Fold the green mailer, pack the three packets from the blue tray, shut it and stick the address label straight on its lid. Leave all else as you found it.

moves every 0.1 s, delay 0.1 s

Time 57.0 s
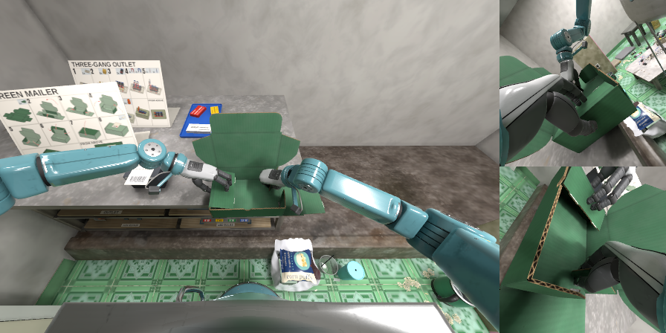C550 R521630339514595529411499546000t514539624i520551625m504552625e599586279 L474619329529596500404529499044t515482624i521424625m504421625e389554287 E500550

L500511501500500512500m500503500
L499510501500500511500t500496499i500505499m500503500
L499510501500500510500t500496500m500503500
L498509501499500508500i500504500
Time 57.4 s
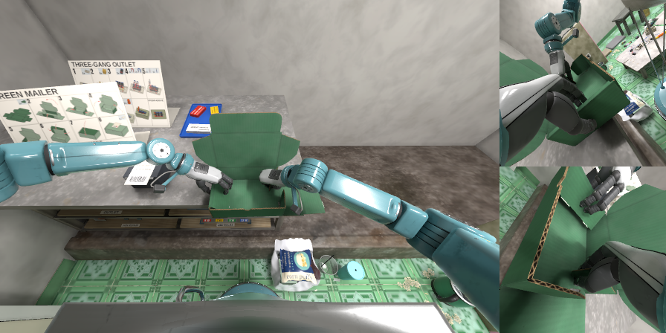C550 R521630339514595529411499546000t514539624i520551625m504552625e599586279 L474623329513599501401513499036t515478624i521428625m504425625e392549291 E500550

L498508500499500506500t500497500m500502500
L498507501500500505500t500496499i500504500m500502500
L498506501500500504500i500504500m500503500
L497505501500500504500t500497500i500504500
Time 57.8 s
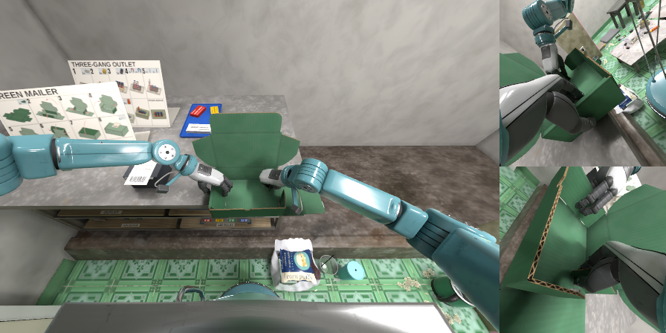C550 R521630339514595529411499546000t514539624i520551625m504552625e599586279 L473626329505600500400505499031t515475623i521430625m504428625e395546294 E500550

L497504501500500503500t500497500i500504500m500502500
L498503501500500503500t500496500i500505499m500502500
L497503501t500495499i500506499m500503500e502495502
Lt500494499i500507499m500504500
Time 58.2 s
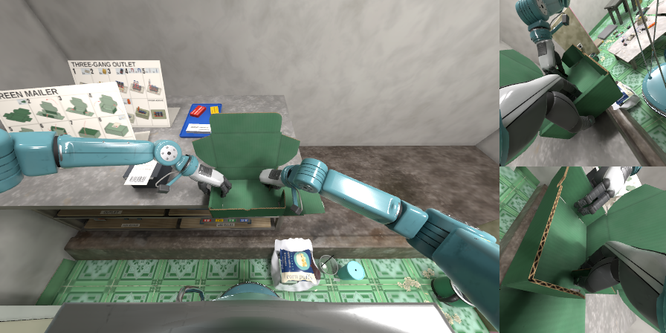C550 R521630339514595529411499546000t514539624i520551625m504552625e599586279 L472627329501600500400501498026t516472623i521432625m504430625e396545295 E500550

Lt500494498i499508498m500504499
Lt500493498i499509498m500504499
R500501501500500500500 L500501501t501493498i499510498m500504499
Lt501492498i500511498m500504499
Lt501490498m500504499
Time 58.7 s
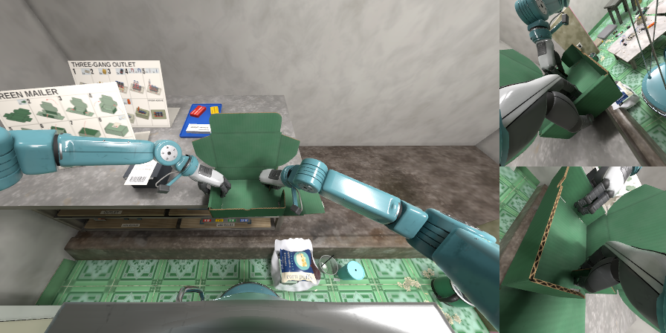C550 R521629338514595529411499546000t514540624i520551625m504552625e599586279 L472627329500600500400500498021t515469623i521433625m504432625e396544295 E500550

Lt501487497i500511497m500504499
Lt501485496i499512497m500504499
R501503500499500500500 L499502500t502484495i499513496m500505499
R502508499498500500500 L497503499t502483495i499514496m500506499
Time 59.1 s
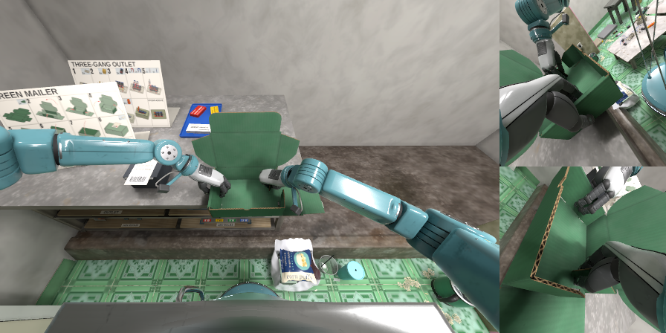C550 R521629338514594530411499546000t514540624i520551625m504552625e599586279 L472627329500600500400500498020t515469623i521435625m504434625e397544295 E500550

R503512498497501500500 L496504498t502482494
R503512498497501499500 Lt502482494i500515495m500506498
L496504499
Lt503481493i500517494m500508497
